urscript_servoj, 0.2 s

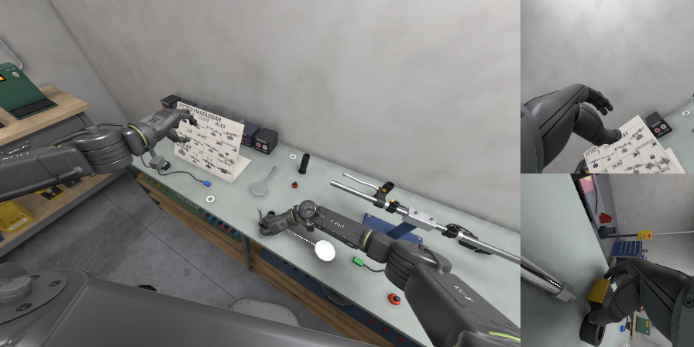R joints 43 22 -82 70 -69 44 40, 435 36 21, 39 51 -77, -79 61 1, 60, tips 13 3 105, 20 76 106, 5 75 106, -9 34 55, -18 33 50. L joints 47 95 -52 136 16 -28 78, 492 287 422, 62 -16 -77, -74 20 -64, 34, tips 13 -16 105, 20 -62 106, 6 -63 105, -8 -34 56, -18 -33 50. Torso joints 912. Base. Head 11 50. Camera 129 16 718, 63 12 -76, 19 -98 0
servoj([0.7484, 0.3898, -1.4342, 1.2224, -1.2012, 0.7627, 0.6898]) # right
rq_move(66) # right
set_thumb([0.013, 0.003, 0.105]) # right
set_index([0.020, 0.076, 0.106]) # right
set_middle([0.005, 0.075, 0.106]) # right
set_ring([-0.009, 0.034, 0.055]) # right
set_little([-0.018, 0.033, 0.050]) # right
servoj([0.8146, 1.6655, -0.9045, 2.3779, 0.2775, -0.4863, 1.3553]) # left
rq_move(148) # left
set_thumb([0.013, -0.016, 0.105]) # left
set_index([0.020, -0.062, 0.106]) # left
set_middle([0.006, -0.063, 0.105]) # left
set_ring([-0.008, -0.034, 0.056]) # left
set_little([-0.018, -0.033, 0.050]) # left
set_torso([0.912])
set_base([0.000, 0.000, 0.0000])
set_head([0.1862, 0.8679])

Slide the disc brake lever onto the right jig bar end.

servoj([0.7449, 0.3755, -1.4324, 1.2000, -1.2008, 0.7607, 0.6793]) # right
rq_move(65) # right
set_index([0.020, 0.075, 0.106]) # right
set_ring([-0.009, 0.034, 0.056]) # right
set_thumb([0.012, -0.015, 0.105]) # left
set_middle([0.005, -0.063, 0.105]) # left
set_ring([-0.008, -0.034, 0.055]) # left
set_little([-0.018, -0.033, 0.049]) # left
set_base([0.000, 0.000, -0.0002])
